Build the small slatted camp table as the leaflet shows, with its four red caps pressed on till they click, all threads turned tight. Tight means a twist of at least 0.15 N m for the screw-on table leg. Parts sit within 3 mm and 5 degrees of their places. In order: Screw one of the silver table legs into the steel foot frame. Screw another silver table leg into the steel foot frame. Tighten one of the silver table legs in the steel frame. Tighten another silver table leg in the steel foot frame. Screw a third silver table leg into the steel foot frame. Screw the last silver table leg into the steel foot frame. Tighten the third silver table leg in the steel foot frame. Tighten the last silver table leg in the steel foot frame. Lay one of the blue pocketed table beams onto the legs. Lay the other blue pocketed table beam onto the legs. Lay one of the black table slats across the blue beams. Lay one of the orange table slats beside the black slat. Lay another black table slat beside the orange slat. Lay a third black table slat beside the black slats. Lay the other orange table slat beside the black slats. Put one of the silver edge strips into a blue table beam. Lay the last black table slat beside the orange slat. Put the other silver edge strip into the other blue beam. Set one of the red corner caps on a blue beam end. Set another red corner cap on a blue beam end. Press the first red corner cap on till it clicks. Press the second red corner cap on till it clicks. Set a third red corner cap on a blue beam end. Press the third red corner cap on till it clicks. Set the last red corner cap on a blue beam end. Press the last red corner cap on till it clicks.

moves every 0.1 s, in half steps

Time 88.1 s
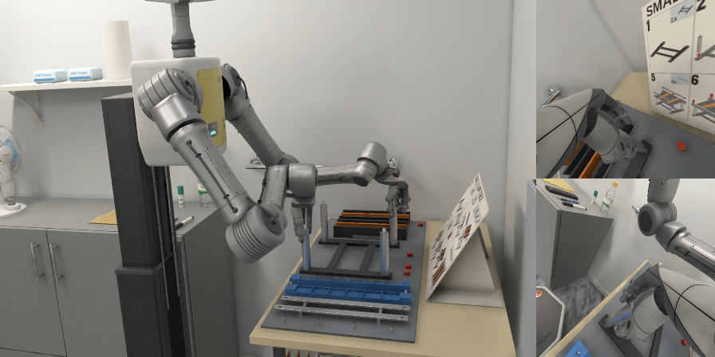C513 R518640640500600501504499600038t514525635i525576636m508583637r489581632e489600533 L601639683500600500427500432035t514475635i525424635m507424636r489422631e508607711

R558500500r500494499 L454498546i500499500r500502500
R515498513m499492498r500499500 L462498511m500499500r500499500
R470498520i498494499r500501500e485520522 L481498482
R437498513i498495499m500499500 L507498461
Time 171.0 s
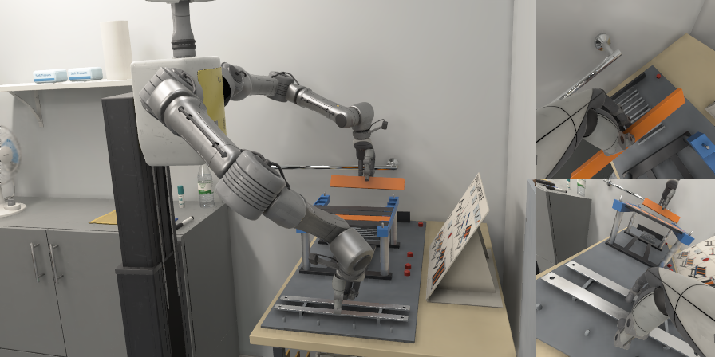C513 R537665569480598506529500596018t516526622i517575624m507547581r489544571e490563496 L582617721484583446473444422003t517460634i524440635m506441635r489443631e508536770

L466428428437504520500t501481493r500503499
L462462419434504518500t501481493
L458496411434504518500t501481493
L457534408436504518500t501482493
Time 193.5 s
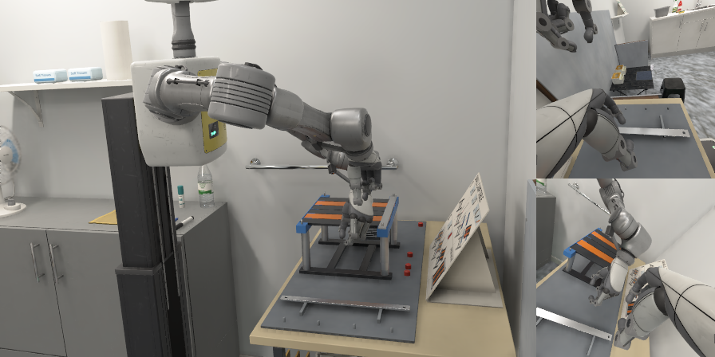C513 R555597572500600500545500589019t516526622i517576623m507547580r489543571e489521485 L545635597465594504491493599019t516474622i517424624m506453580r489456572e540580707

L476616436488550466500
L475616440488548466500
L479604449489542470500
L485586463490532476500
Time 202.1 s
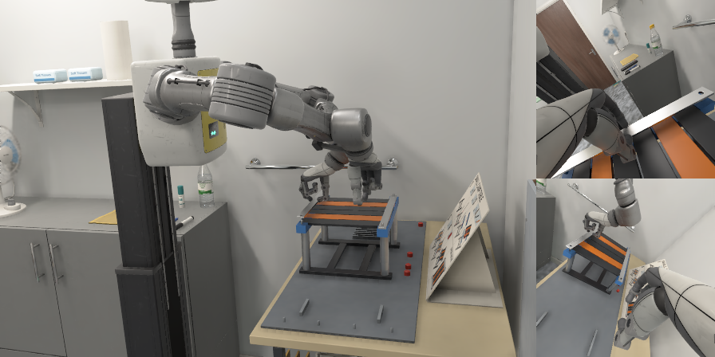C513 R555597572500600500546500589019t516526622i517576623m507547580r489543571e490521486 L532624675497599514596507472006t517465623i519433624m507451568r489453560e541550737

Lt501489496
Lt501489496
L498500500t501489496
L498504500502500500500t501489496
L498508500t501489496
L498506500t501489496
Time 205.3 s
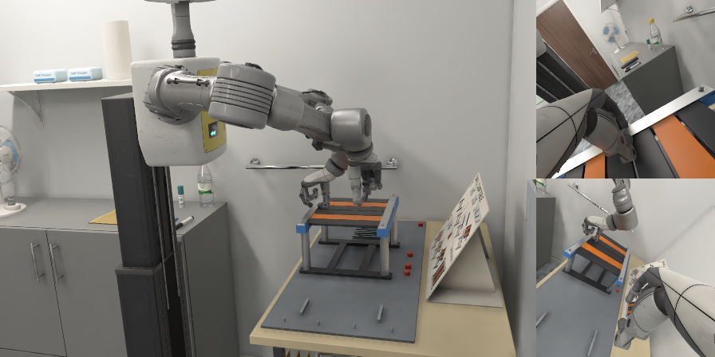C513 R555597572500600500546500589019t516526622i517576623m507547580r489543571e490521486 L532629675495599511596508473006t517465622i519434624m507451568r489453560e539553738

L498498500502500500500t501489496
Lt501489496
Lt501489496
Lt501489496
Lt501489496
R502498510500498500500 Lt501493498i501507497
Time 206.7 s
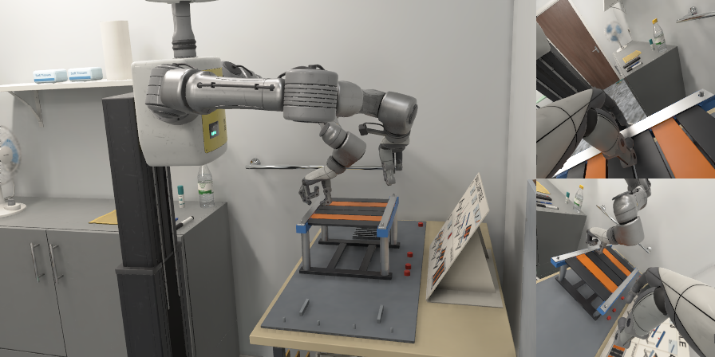C513 R577594602500600500510500599017t516528622i517574624m507547580r489543571e520525513 L533627675495599512597507476014t516470622i518427624m507451569r489454561e539552739

R570484602500464498500e578518633 L537474526501458498500m500500506r500502508
R567484597500468498500e567518638 L551492533503442497500i500500499m500500506r500501506
R557488583500472498500e550518628 L559500539503432497500i500501499m500501506r500500504
R544488563501478498500e538512612 L563498540503430497500m500501505
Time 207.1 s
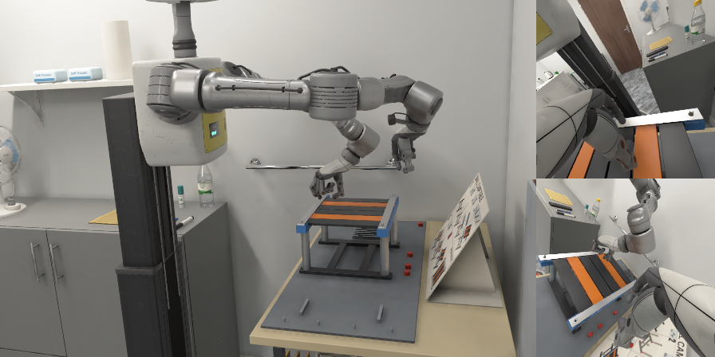C513 R592591625499600500484500599017t516528622i517574624m507547580r489543571e534528540 L545624683492599511598506520020t516474622i517424623m507453578r489456570e534546747

R529494542500484498500 L563498538503430497500
R516494525500490498500 L562496536503430495500r500500501
R506496509 L562496536503428495500
R500496500 L561498539503430495500
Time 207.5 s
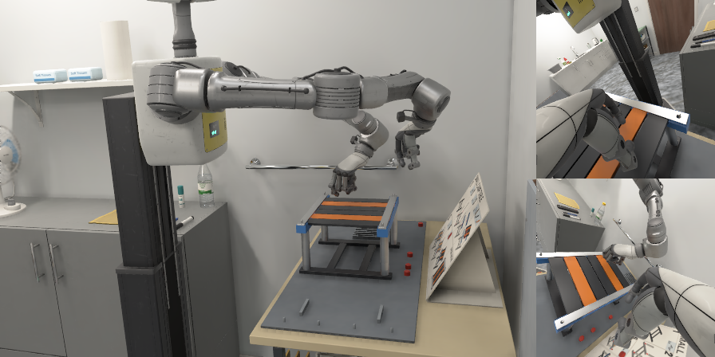C513 R596590630500600500478500597017t516528622i517574624m507547580r489543571e537529552 L557624690489599509579503561020t516474622i517424623m507453580r489456571e528542755

L561498539503430495500
L561498539503430495500e479486522
L563498540503430495500e482482519
L561500541505430495500
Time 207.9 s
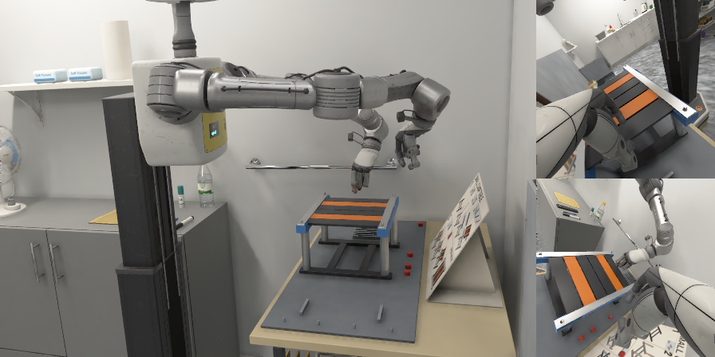C513 R596590630500600500478500598017t516528622i517574624m507547580r489543571e537529552 L572624700487599505533500594020t516474622i517424623m507453580r489456571e523538760

L561500539505428495500
L561498539502428493500
L560498537502430493500
L558500537503430495500
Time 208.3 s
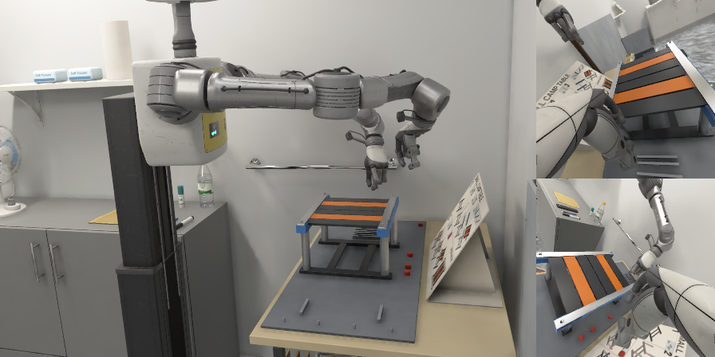C513 R596590630500600500478500598017t516528622i517574624m507547580r489543571e537529552 L585624708488599501482497598020t516474622i517424623m507453580r489456571e518536764

L560502537505430495500e493488506
L560502537505430495500e499488502
L560502537505430495500e504486499
L558504537505430495500
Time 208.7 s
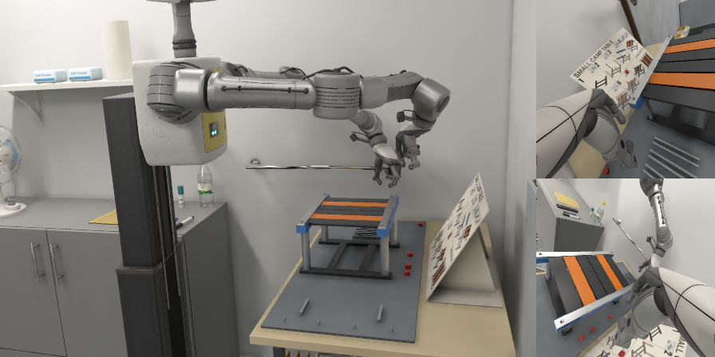C513 R596590630500600500478500598017t516528622i517574624m507547580r489543571e537529552 L599625717490600499436495577020t516474622i517424623m507453580r489456571e517532765

L560502537504428493500
L560502535504428493500
L559502531504430493500
L559504531505430495500
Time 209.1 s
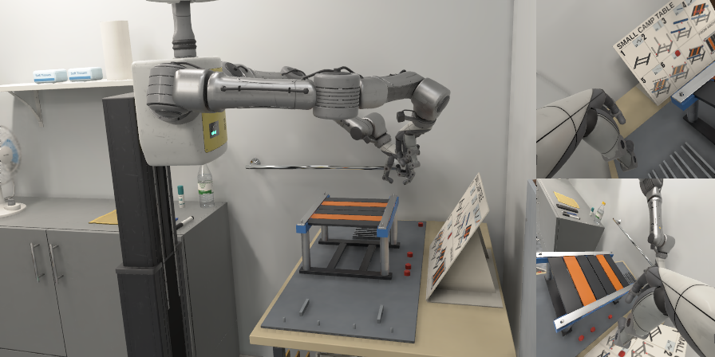C513 R596590630500600500478500598017t516528622i517574624m507547580r489543571e537529552 L612626725494600497406495535020t516474622i517424623m507453580r489456571e518533764

L562504534505430495500
L562504534505428495500
L560504535505428495500
L557504531507432494500
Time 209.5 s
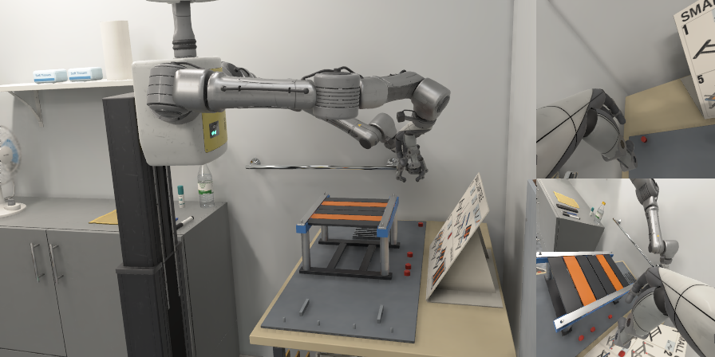C513 R596590630500600500478500598017t516528622i517574624m507547580r489543571e537529552 L626627734497600497401497485020t516474622i517424623m507453580r489456571e521544760

L549504525507442494500
L540500519505454495500
L526500512503466497500
L516498506503478497500
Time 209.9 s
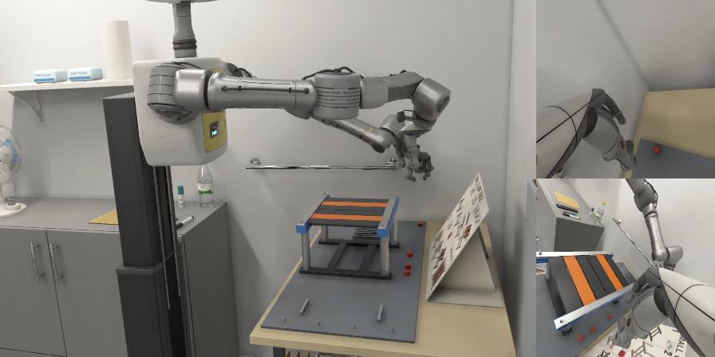C513 R596590630500600500478500598017t516528622i517574624m507547580r489543571e537529552 L634628738500600498411499455020t516474622i517424623m507453580r489456571e527551753

L506498501
L500498498502498500500
L495498497
hold
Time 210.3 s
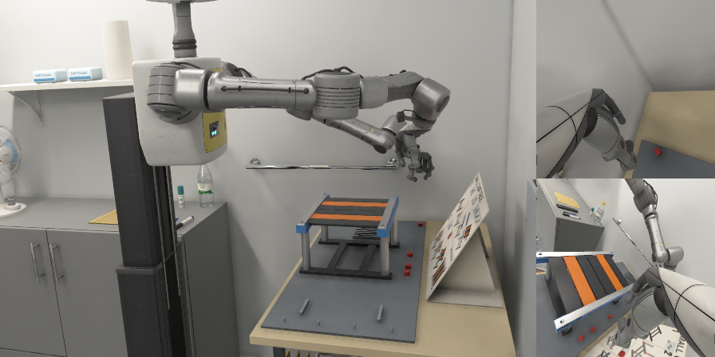C513 R596590630500600500478500598017t516528622i517574624m507547580r489543571e537529552 L634628739500600499412500453020t516474622i517424623m507453580r489456571e528552751

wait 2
R497498495 L497496497
L497496495
hold
R495496497
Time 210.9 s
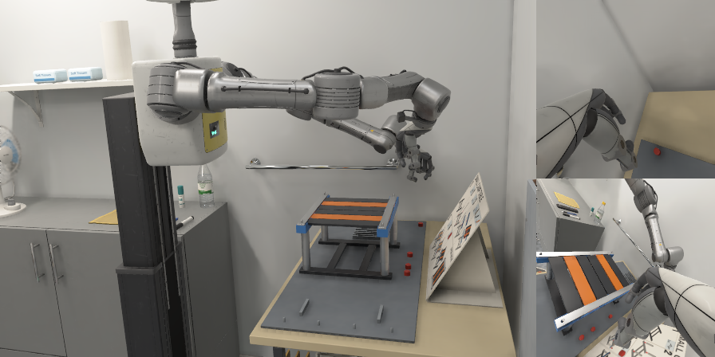C513 R596590629500600500478500598017t516528622i517574624m507547580r489543571e537529551 L634628738500600500412500453020t516474622i517424623m507453580r489456571e528552751

hold
hold
R497502497 L496500499
R497512497e503516512 L496510499e508514492
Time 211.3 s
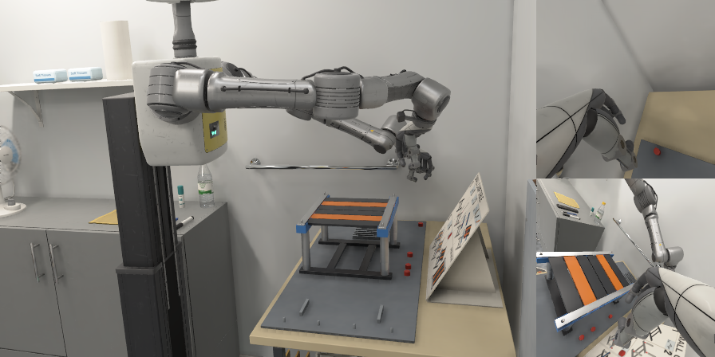C513 R596590629500600500478500598017t516528622i517574624m507547580r489543571e537529551 L634628738500600500412500453020t516474622i517424623m507453580r489456571e528552751

R496526499e502530510 L498524499e508528492
R496538499e502542510 L498536499e508542492
R498546499e501550512 L498546499e506550490
R498546499e501550512 L498546499e506550490
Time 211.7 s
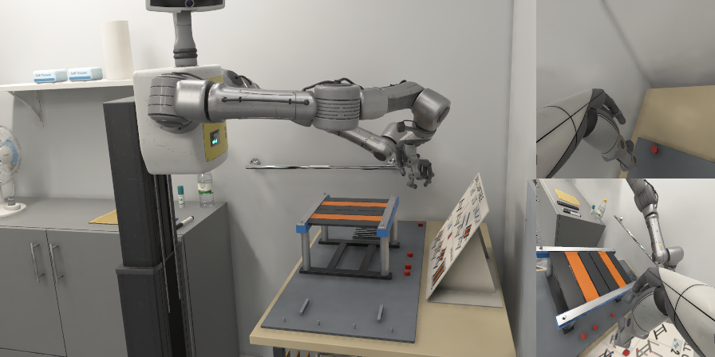C513 R596598629500600500478500598017t516528622i517574624m507547580r489543571e537536551 L634636738500600499412500453020t516474622i517424623m507453580r489456571e528559751

R496546499e500550510 L498544499e506550490
R495542497e502546510 L496540499e506548492
R495540497e502546510 L495540497e506548492
R498538499e502546510 L498538499e506548492
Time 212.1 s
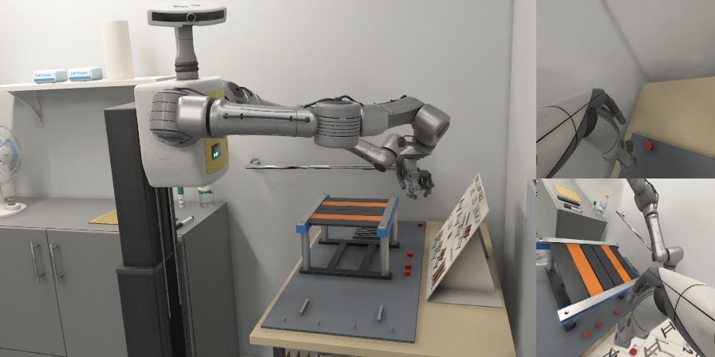C513 R596608629500600500478500598017t516528622i517574624m507547580r489543571e537546551 L634646738500600499412500453020t516474622i517424623m507453580r489456571e528569751

R498542499e502550510 L498542499e506550492
R498544499e502550510 L498544499e506550492
R496546499e502550510 L496544499e506552492
R496542499e502548510 L498540499e504550493
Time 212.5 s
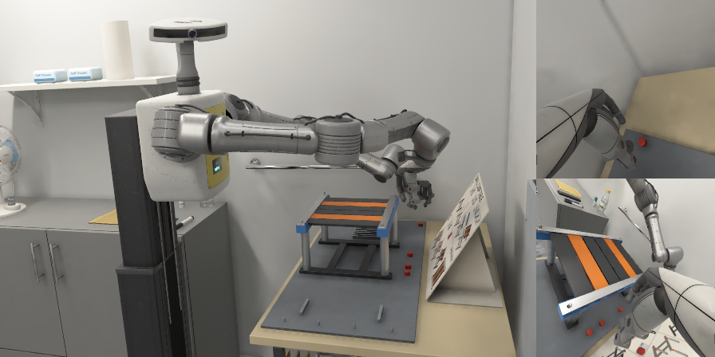C513 R596618629500600500478500598017t516528622i517574624m507547580r489543571e537555552 L634655738500600500412500453020t516474622i517424623m507453580r489456571e528578751

R495542497e502548510 L496540499e504550493
R495540497e502548510 L498538499e506548492
R497534497e502544508 L498532499e507542494
R498522499e502532508 L498522499e505534497
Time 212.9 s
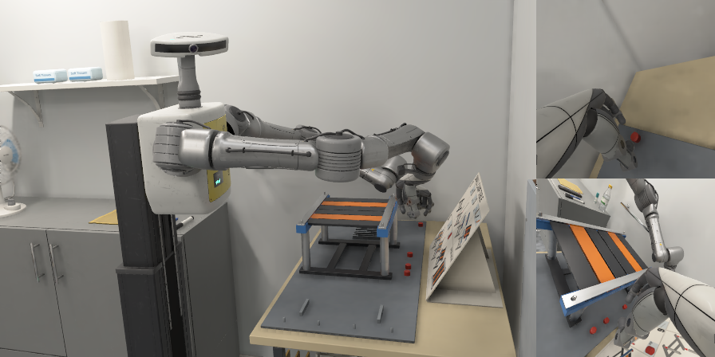C513 R596626629500600500478500598017t516528622i517574624m507547580r489543571e537564551 L634664738500600500412500453020t516474622i517424623m507453580r489456571e528587751

hold
hold
hold
hold
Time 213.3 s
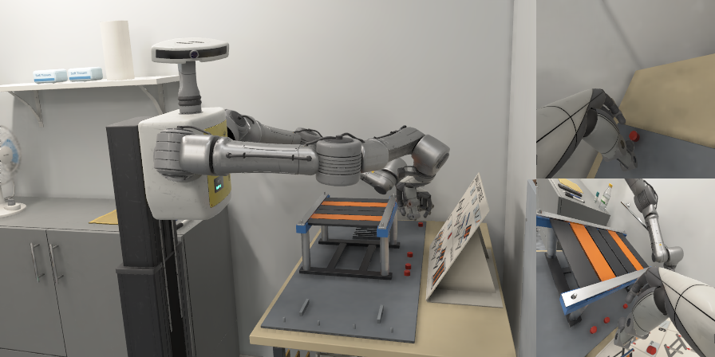C513 R596627629500600500478500598017t516528622i517574624m507547580r489543571e537566551 L634665738500600500412500453020t516474622i517424623m507453580r489456571e528589751

hold
R507520496 L499514496t500498500i500501500
R515542494 L501528494t501495500i501505500
R513570495 L499530496502500500500t501495500
